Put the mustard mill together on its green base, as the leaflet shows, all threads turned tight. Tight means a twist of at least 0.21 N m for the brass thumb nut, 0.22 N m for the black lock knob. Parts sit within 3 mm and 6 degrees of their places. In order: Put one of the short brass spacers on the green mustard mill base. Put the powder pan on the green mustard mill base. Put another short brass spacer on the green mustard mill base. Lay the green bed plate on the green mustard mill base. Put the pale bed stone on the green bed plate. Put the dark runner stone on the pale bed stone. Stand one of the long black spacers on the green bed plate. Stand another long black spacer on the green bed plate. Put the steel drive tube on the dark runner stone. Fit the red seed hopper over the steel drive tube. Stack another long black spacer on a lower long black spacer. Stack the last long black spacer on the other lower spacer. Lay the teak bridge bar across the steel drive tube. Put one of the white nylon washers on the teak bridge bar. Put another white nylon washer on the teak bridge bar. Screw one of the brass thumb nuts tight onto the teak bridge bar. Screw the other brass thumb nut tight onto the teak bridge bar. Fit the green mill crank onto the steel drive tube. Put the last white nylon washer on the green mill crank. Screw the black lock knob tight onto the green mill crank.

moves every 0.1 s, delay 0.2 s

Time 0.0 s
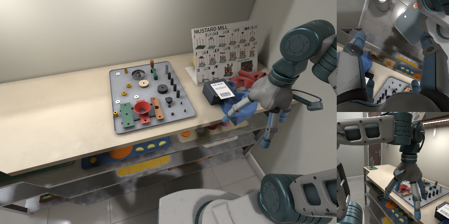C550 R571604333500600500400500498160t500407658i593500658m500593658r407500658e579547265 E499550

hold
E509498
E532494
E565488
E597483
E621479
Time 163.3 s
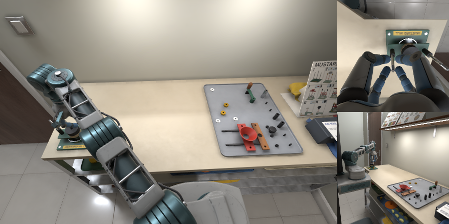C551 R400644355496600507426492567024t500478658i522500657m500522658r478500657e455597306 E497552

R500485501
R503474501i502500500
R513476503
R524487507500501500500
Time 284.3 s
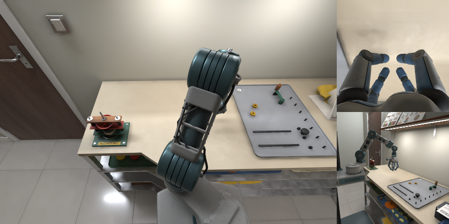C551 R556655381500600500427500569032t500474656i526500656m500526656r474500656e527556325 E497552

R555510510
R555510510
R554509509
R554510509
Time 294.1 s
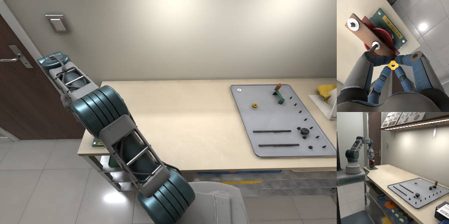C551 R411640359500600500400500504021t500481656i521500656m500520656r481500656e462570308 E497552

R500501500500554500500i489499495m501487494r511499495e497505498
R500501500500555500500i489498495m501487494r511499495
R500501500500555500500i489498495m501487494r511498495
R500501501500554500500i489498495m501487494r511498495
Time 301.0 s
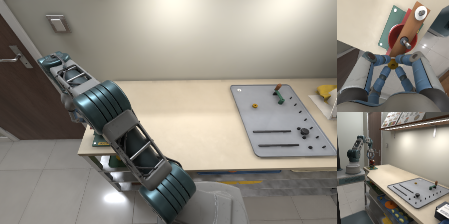C551 R411640359500600500461500408023t500480657i521500657m500522657r479500657e463568310 E497552

R500499500500556500500
R500499500500556500500
R500499500500555500500
R500499500500555500500e498505497
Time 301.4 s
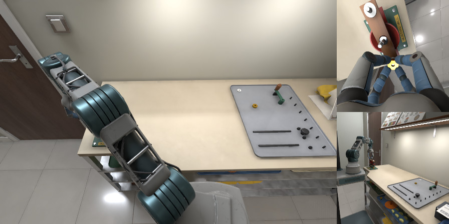C551 R411641359500600500406500467021t500481656i520500656m500521656r480500656e462570309 E497552

R500499500500556500500
R500499500500556500500
R500499500500556500500
R500499501500556500500e498506499
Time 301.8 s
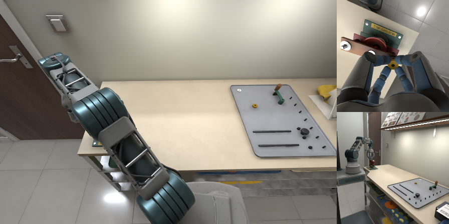C551 R411641359500600500412500547021t500481656i520500656m500521656r480500656e462571308 E497552

R500499501500555500500
R500499501500555500500
R500499501500556500500
R500499501501556500500e498504497
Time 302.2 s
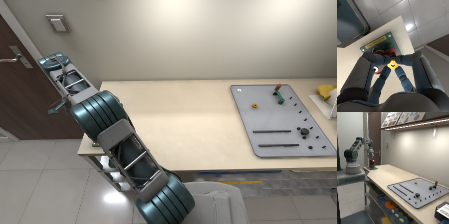C551 R411640359500600500476500597021t500481656i520500656m500521656r480500657e461573307 E497552

R500499501501556500500
R500499501500556500500
R501499501500556500500
R501499501500555500500
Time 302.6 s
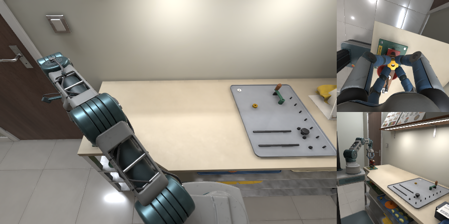C551 R411640359500600500555500583021t500481656i520500656m500521656r480500657e460574307 E497552

R501499501501555501500
R501499500501556500500
R501499500500554500500
R501499501500541500500
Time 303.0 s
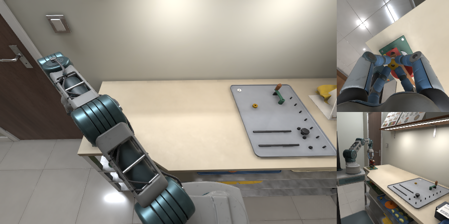C551 R411640359500600500599500516021t500481656i520500656m500521656r480500657e460575306 E497552

R501499500500527500500
R501499500500521500500
R501499500500519500500
R500499501500519500500e497512498
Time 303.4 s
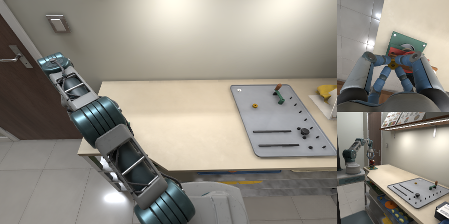C551 R411640359500600500589500455021t500481656i520500656m500521656r480500657e460577306 E497552

R501499500500516500500
R501499500500509500500e495521496
hold
hold
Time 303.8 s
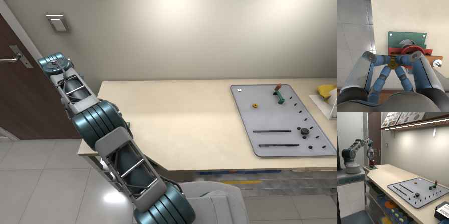C551 R411641359500600500574500432021t500481656i520500656m500521656r480500657e459580306 E497552

hold
hold
R501496500t500507497i489499495m501489495r512499495
R501494500500496500500t500503499i495500498m500496498r505500498
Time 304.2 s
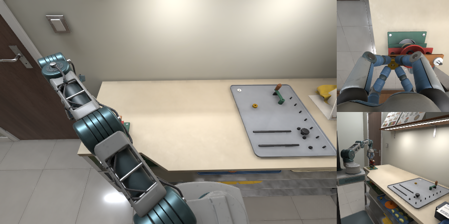C551 R411641359500600500572500431021t500481656i520500656m500521656r480500657e458584305 E497552

R501494500500477500500t500499500i501500500m500501500r499500500
R501495500500456501500t500497500i503500500m500503500r497500500e508479504
R501498500500446500500i504500500m500503500e506474503
R500501500500444500500t500497500i503500500m500502500
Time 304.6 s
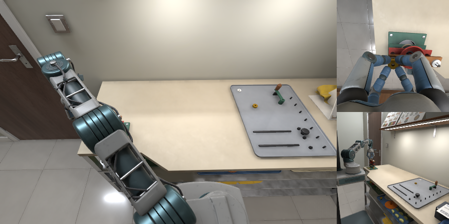C551 R411639359500600500581500441022t500480657i520500656m500521656r479500657e459582305 E497552

R500501499500444500500
R500499499500444500500t500498500i501500500m500501500r498500500e501497499
R500499500500444500500t500498501i502500501m500502501
R500500500500445500500t500498501r498500500e501498500
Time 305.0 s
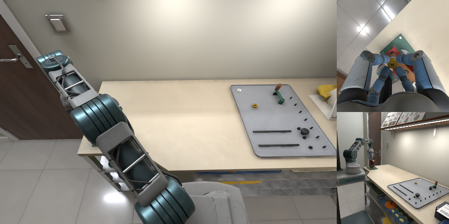C551 R411639359500600500598500519028t500477657i524500656m500524656r477500657e460575306 E497552

R501500501500445500500i502500501m500502501
R501500499500444500500t500499500r499500500
R500500500499444500500e502498503
R500500500499445500500
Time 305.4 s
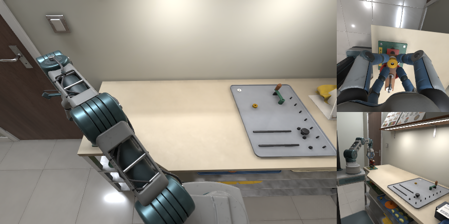C551 R411639359500600500552500585032t500474657i525500657m500525657r475500657e461573306 E497552

R501500500500445500500
R500500500500444500500
R500499500500444500500
R500500501500445500500e501499501
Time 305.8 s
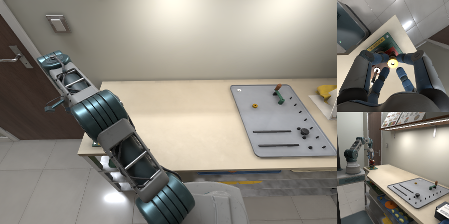C551 R411639359500600500472500596033t500474657i526500657m500526657r474500657e461572307 E497552

R500500500500445500500
R500500499500444500500
R501500500500444500500
R501499500500445500500
